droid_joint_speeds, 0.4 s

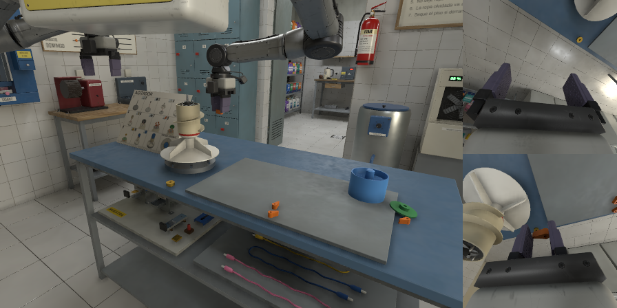R joints 68 19 -94 101 67 -83 109, 439 -8 255, 0 0 -100, -42 -91 0, 30. L joints 1 64 -4 144 72 -109 52, 289 344 375, 0 0 -100, 0 -100 0, 94. Torso joints 508. Base. Camera -438 -314 404, 90 27 -33, 29 -96 1

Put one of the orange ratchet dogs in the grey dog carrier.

[0.23, -0.47, 0.13, -0.57, 0.28, -0.11, -0.21, 0.71, 0.01, 0.00, 0.00, 0.00, 0.01, 0.00, 0.00, 0.00, -0.002, 0.000, 0.000, 0.000]
